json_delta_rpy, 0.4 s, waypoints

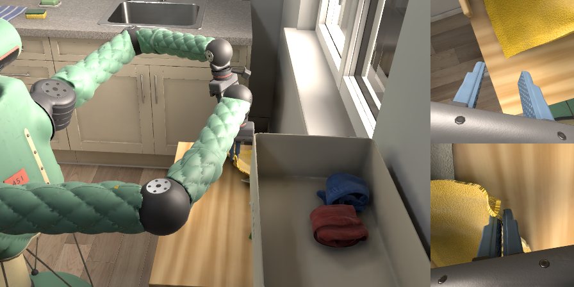R 636 377 101, 0 0 -100, -96 -26 0, 4. L 564 542 167, 20 -5 -98, -27 -96 0, 43. Camera 897 -750 933, -23 79 -56, 96 29 3

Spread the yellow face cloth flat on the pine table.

{"right": {"position": {"x": -22.2, "y": -61.4, "z": -12.8}, "rotation": {"roll": -0.4, "pitch": 0.6, "yaw": 3.1}, "grip": 0.00}, "left": {"position": {"x": -0.1, "y": -0.2, "z": 0.1}}}
